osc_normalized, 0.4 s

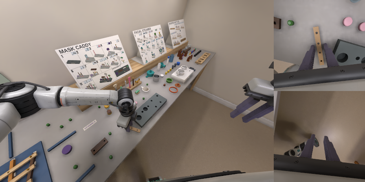R 289 -462 198, 1 0 -100, -62 -79 0, 30. L 386 5 13, -1 0 -100, 89 -45 -1, 30. Base. Head -7 45. Camera 151 -10 543, 70 -9 -71, -13 -99 0

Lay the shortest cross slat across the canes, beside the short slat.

[0.000, 0.000, 0.000, 0.000, 0.000, 0.000, 0.53, 0.000, 0.000, -0.003, 0.000, 0.000, 0.000, 0.99, 0.000, 0.000, 0.000, 0.000, 0.000]
